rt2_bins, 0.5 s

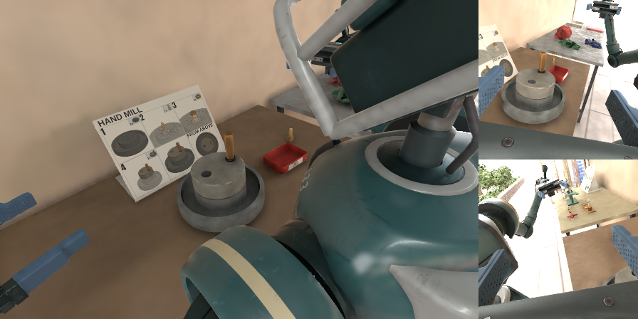R 342 -219 439, -3 100 -7, 100 3 -4, 110. L 304 344 382, 36 -93 -7, -93 -36 -7, 110. Base. Camera -28 276 624, 65 -48 -59, -62 -78 -6

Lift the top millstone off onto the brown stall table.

0 146 137 106 105 137 117 0 151 105 107 143 128 113 0 128 128 128
